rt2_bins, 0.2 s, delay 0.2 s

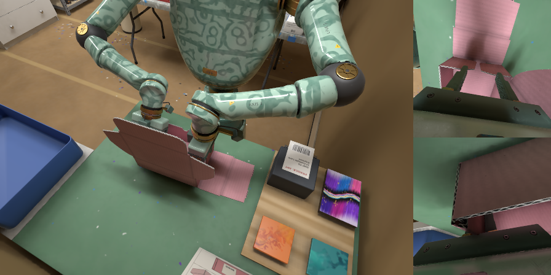R 494 -78 845, 54 2 -84, -3 100 1, 11. L 476 128 901, 4 0 -100, 100 3 4, 63. Base. Camera 779 269 1474, -53 -23 -81, -42 91 1

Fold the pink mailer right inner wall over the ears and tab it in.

0 128 128 129 128 128 128 233 128 128 128 128 128 128 105 128 128 128
